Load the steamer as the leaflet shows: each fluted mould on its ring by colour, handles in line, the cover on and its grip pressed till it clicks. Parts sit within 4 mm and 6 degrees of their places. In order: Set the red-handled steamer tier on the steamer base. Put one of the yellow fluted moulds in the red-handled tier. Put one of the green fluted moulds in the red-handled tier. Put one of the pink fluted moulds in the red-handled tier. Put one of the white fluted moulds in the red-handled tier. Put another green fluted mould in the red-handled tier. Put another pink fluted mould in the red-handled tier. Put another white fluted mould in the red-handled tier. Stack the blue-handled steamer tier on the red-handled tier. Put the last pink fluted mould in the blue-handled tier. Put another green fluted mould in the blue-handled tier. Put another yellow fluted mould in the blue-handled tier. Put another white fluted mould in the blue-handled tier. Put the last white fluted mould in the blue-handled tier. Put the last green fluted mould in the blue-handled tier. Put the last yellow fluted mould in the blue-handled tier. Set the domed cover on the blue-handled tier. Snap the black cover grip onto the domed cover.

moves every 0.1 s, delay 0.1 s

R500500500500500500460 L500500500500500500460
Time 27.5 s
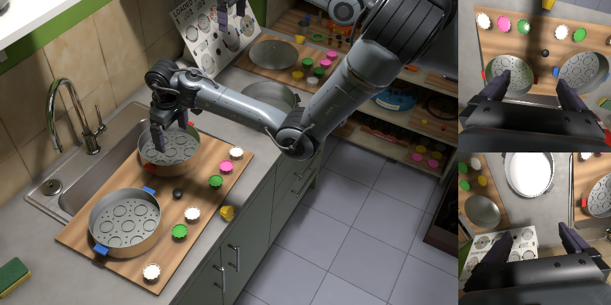C548 R497700574500600500447500415094e578665539 L456726470500600500447500415094e536681430

R501502501501499500460 L500500500499502502460
R503505502503499500460 L500501500497504504460
R508511504506497499463 L499502500495508507500
R512518507509494499500 L498502500492513512500
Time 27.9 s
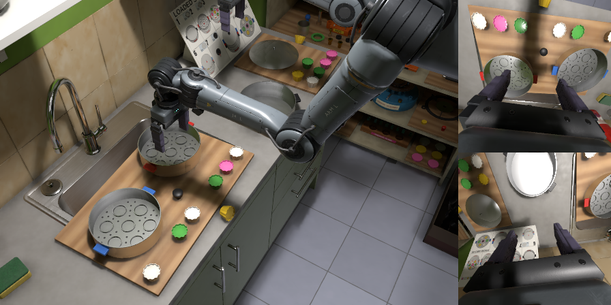C548 R498702574500600503448503414069e579666540 L456727470495600497443495418090e536681428

R518525511511491500500 L498501500489517515460
R524530513513486500500 L499502501487519516460
R527531515513482499500 L499501502487521516472
R528530516511480498500 L499500501488521514500
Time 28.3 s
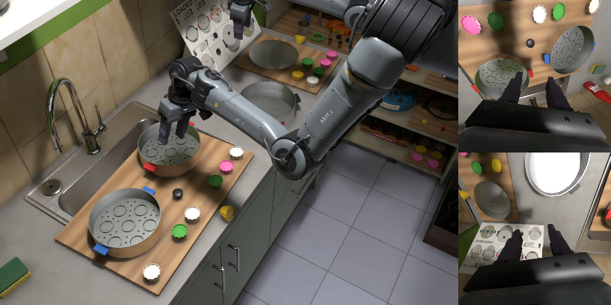C548 R509715580498597524468522408053e595675546 L455727471467593483427463443034e531680411

R528529516509478498500 L498499501488521513500
R528528516507476497500 L498498502488521512500
R529527515506475496500 L498497502489521511500
R529525515505474496500 L497496502490523511500
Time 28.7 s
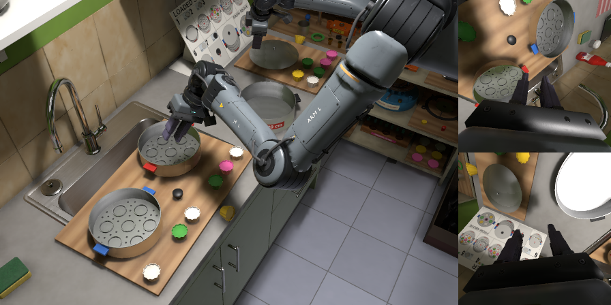C548 R521728587492594534503534406053e612678553 L454726471444581481423441477026e520672399

R528524514504474496500 L498496502492526510500
R527524514503474495500 L498497503494528508500
R526524513502473494500 L499499504498531504500
R526523512502473494500 L500502506503532500500
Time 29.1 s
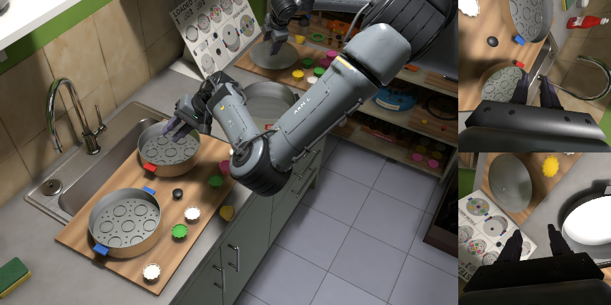C548 R532737593486593534538537415053e624678559 L453725472430572498428431510026e511662390

R526523511501473493500 L503509508505531494500
R526523511500472492500 L505516511505528488500
R523522510499472493500 L508525512502523483500
R523522509498472492500 L511532513497518479500
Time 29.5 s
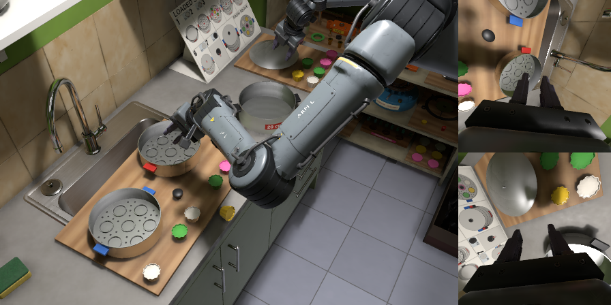C548 R545749598482594528577531445053e635671571 L455732476450580532431440541026e511656380

R522523507497473491500 L512534513492514479500
R520523506496473491500 L511533512488510481500
R519522504495474491500 L511531509486507483500
R517521502494476491500 L510527508486505486500
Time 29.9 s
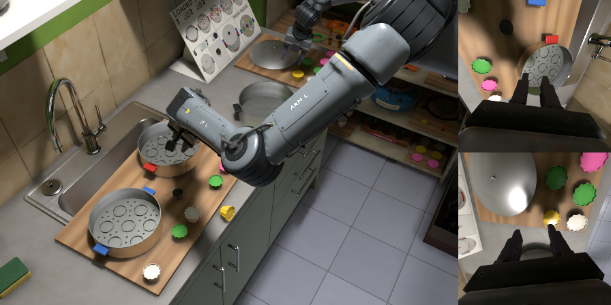C548 R553758600486597517595518476053e636667575 L460746481477594526426466558026e508659394

R514519500493479491500 L508523506486504489500
R510517499493483492500 L507520506487503491500
R506513499495488494500 L505515505490502493500
R505509498496491495500 L504512503492502494500
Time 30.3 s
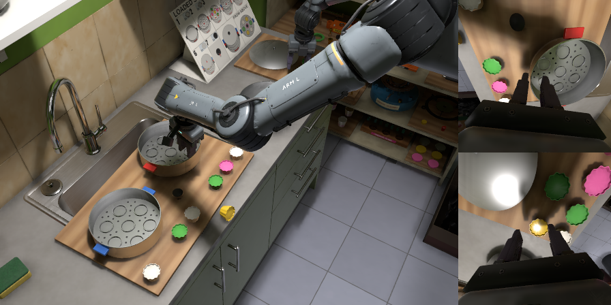C548 R559767601496600504600504506053e627665577 L463756484496600507426492567026e504659421

R504506498497494496500 L503508501494501496500
R501504499498497498500 L502504502496501498500
R501503499499498498500 L501503500
L501501500499500500500
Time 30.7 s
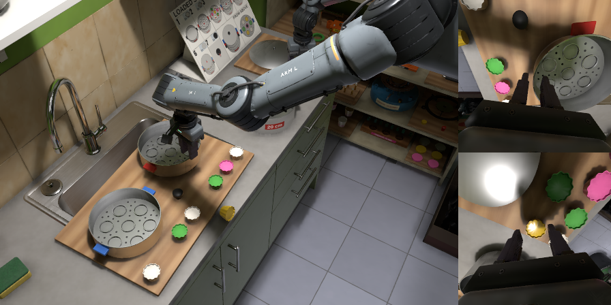C548 R560769600500600500599500513053e622664577 L464759485500600500427500569026e504658430

R500499500500500500500
L500500500
R500500500
hold
R500500498 L500500498 B501499500
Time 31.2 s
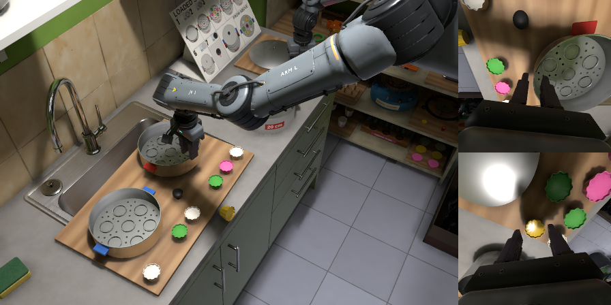C548 R560769600500600500599500513053e622664577 L464759485500600500427500569026e504658430

R500500496 L500500496 B502497500
R500500495 L500500495 B503496500
R501500494 L501500494 B504495500
R501500492 L501500492 B505494500
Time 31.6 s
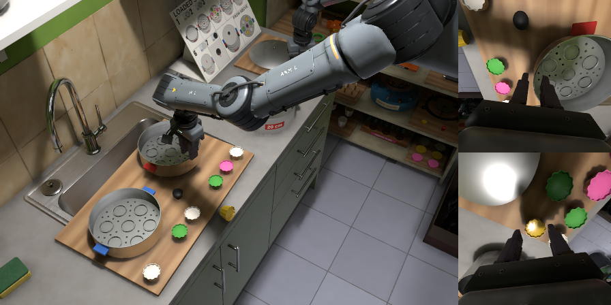C548 R560769600500600500599500513053e623665579 L464759485500600500427500569026e504658429

R501500491 L501500491 B506493500
R501500491 L501500489 B506492500
R501500489 L501500488 B507491500
R502500487 L501500488 B508490500
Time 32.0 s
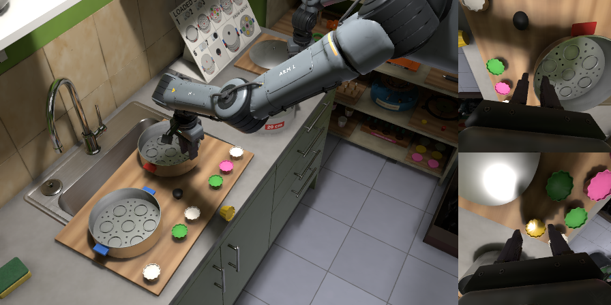C548 R560769600500600500599500513053e625666583 L464759484500600500427500569026e503659428

R502500487 L501500487 B509489500
R501500486 L502500486 B509488500
R502501485 L502501485 B509488500
R502500484 L501500485 B509488500
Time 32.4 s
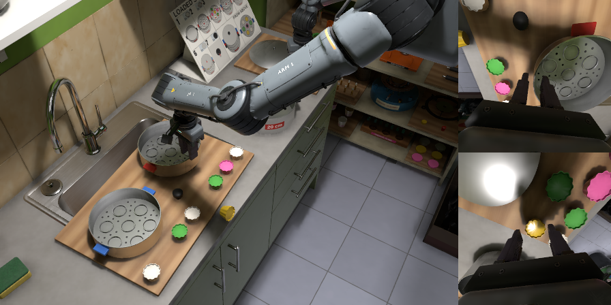C548 R560769600500600500599500513053e627667588 L465759485500600500427500569026e503660428

R501500484 L501500484 B510488500
R502500484 L502500483 B510487500
R502500484 L502500484 B510487500
R502500484 L502500484 B510487500
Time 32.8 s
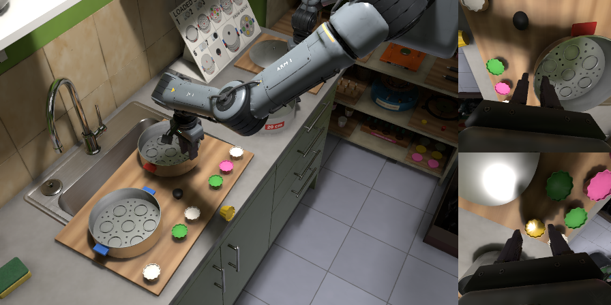C548 R560769600500600500599500513053e629669593 L464759484500600500427500569026e503660428

R501500484 L501500484 B510488500
R501500485 L501500485 B509488501
R502500485 L502501485 B509488501
R502501486 L502500486 B509489500
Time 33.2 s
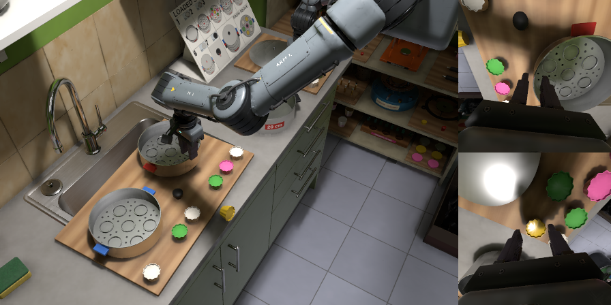C548 R560769600500600500599500513053e630670599 L464759484500600500427500568026e503659428

R501500488 L501499487 B508490500
R500500488 L501500488 B507490500
R502500488 L502501489 B507491500
R502500490 L501500491 B506492500
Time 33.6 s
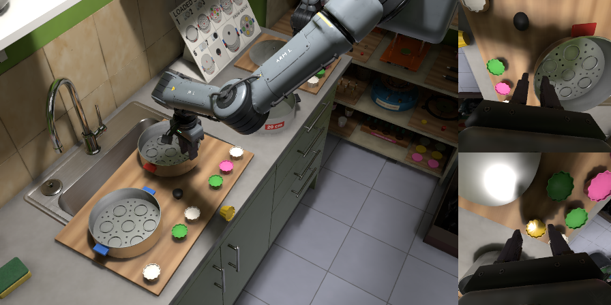C548 R560769600500600500599500513053e630671603 L465759484500600500427500568026e503659429

R500500491 L500499491 B505494500
R501501492 L501500492 B504495500
R500500494 L501500495 B504496500
R500500497 L500500497 B503496500
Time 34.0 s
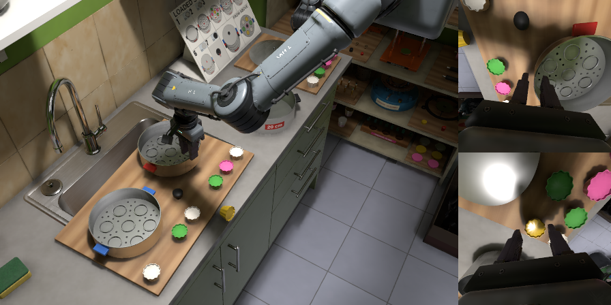C548 R560769600500600500599500513053e631672605 L464759484500600500427500568026e503658429

R500500498 L499500498
L500500498
L500500498
hold
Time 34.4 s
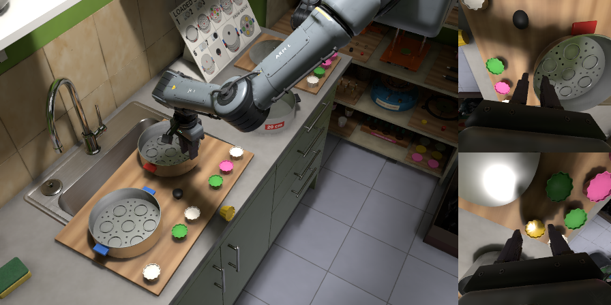C548 R560769600500600500599500513053e631672605 L464759484500600500427500568026e503658429

hold
hold
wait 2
R500499500 L500499500
Re501505501 Le499504497
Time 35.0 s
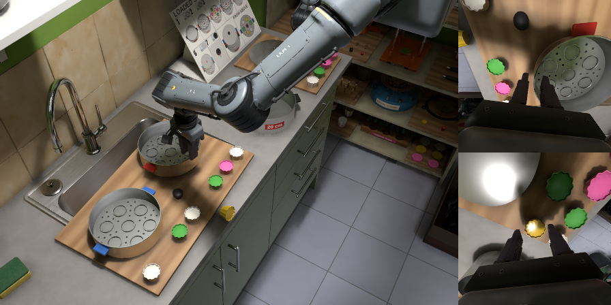C548 R560769600500600500599500513053e631672605 L464759484500600500427500568026e503658429

Re502510502 Le498508496
Re502512503 Le498509495
Re502512503 Le498510495
Re501514503 Le497511495
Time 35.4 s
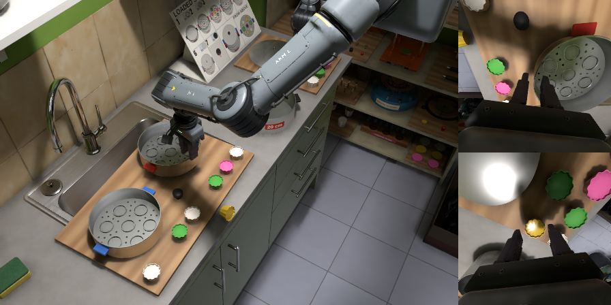C548 R560769600500600500599500513053e632677606 L464759484500600500427500568026e502662427

Re501516504 Le497512495
Re500517504 Le497514495
Re499518504 Le497514495
Re498518504 Le496514496
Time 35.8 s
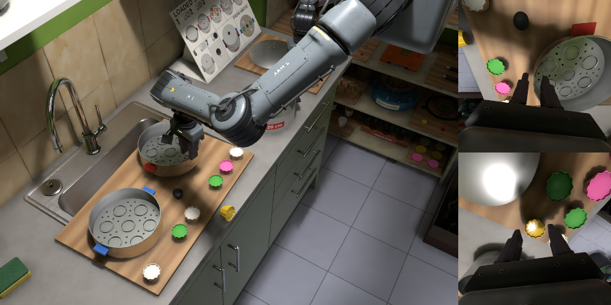C548 R560769600500600500599500513053e632684608 L464759484500600500427500568026e501668424

Re497517504 Le496514497
Re496514507 Le497514497
Re495506516 Le497513497
Re493499521 Le497512498
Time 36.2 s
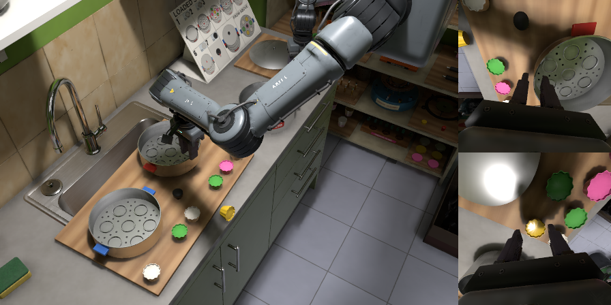C548 R560769600500600500599500513053e631690612 L464759484500600500427500568026e500674423

Re493496520 Le496509498
Re494497515 Le495504498
R500501499e496498511 L500501500e494500498
Re497499507 Le496499499
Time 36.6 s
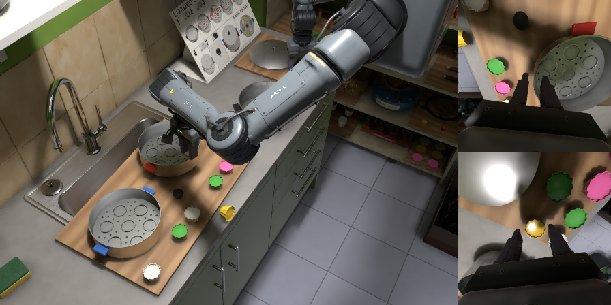C548 R560769600500600500599500513053e629688619 L464758484500600500427500568026e497676422

hold
hold
hold
L501509501e498499501
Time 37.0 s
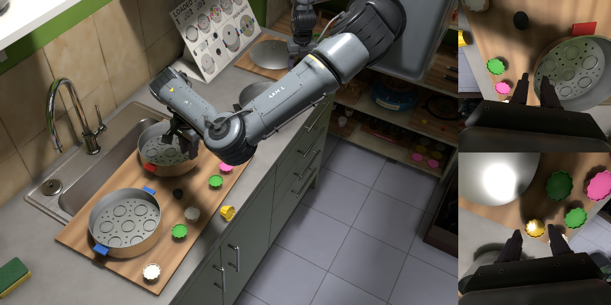C548 R560769600500600500599500513053e628688620 L464759484500600500427500568026e497676422

L502518502e497498503
L501526502e497499505
L500531501e499503506
L500526500
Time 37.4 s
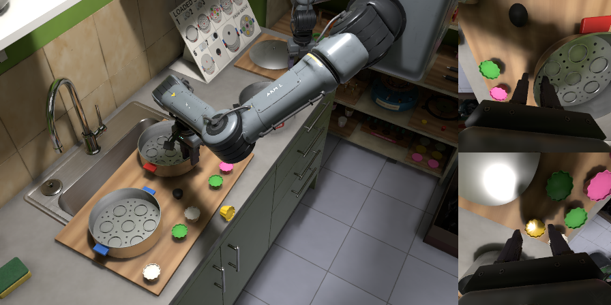C548 R560769600500600500599500513053e628688620 L465768485500600500427500568026e496676423

L501517500
L500508500
hold
hold
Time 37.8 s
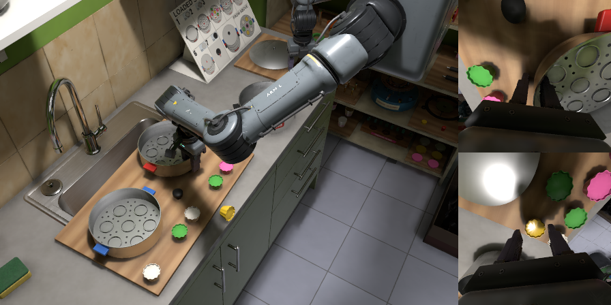C548 R560769600500600500599500513053e628689620 L465774485500600500427500568026e497678425

hold
L500500500500500500474
hold
hold
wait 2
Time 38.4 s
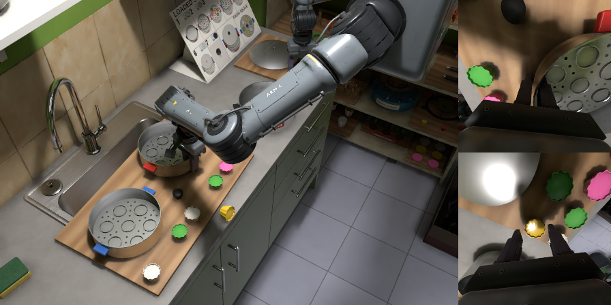C548 R560769600500600500599500513053e628689620 L465774485500600500427500568007e497678425

hold
L501499500
L501493501
L503483502500501500500
L507470507501503501500e494486493
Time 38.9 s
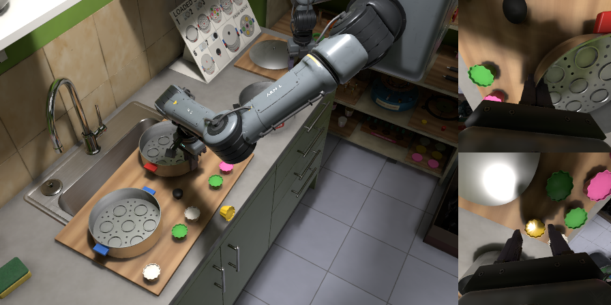C548 R560769600500600500599500513053e628689620 L466772485501600499427501569006e496677424

L515460512501506501500e489476493
L527465517501510500500e487475498
L536475522501513500500e487478505
L541485524501515500500e487482512
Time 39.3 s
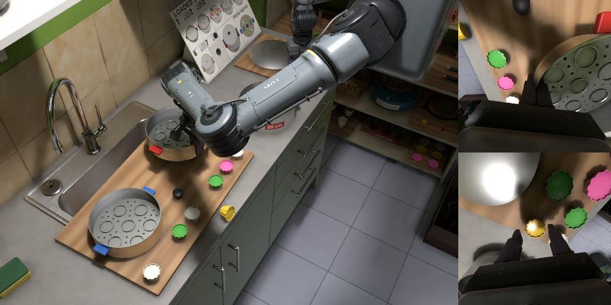C548 R560769600500600500599500513053e628689620 L475758491500600499436501577006e491667425

L539490525501517501500e487483518
L538493526501518500500e487485524
L537493527502518500500e488484529
L537493528502518500500e488482534
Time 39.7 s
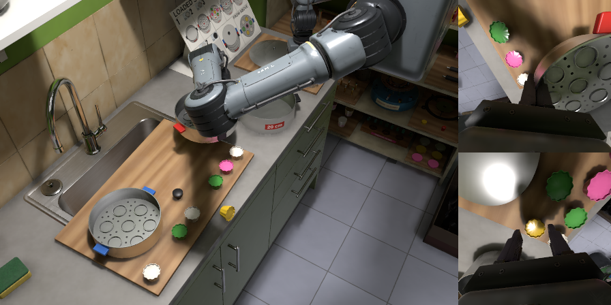C548 R560769600500600500599500513053e628689620 L492754502500600499458501591006e485660436

L536493528501517500500e490484538
L536493529501517500500e493486542
L537493531502516500500e498491544
L538494531502514500500e501490547
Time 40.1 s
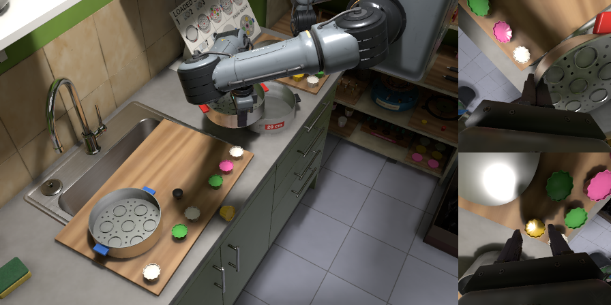C548 R560769600500600500599500513053e628688620 L509752514500600499484501599006e482655456

L538495530502513500500e505494547
L533499527502510500500e508503538
L527504521502506500500e509502532
L516507512e506499520
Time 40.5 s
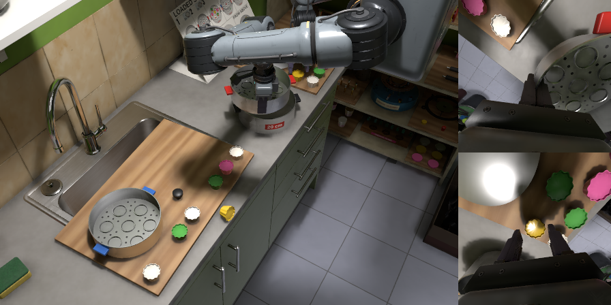C548 R560769600500600500599500513053e628689620 L524751526500600499501501600006e485654475

L505508505e503499508
L500506500e501500501
hold
hold
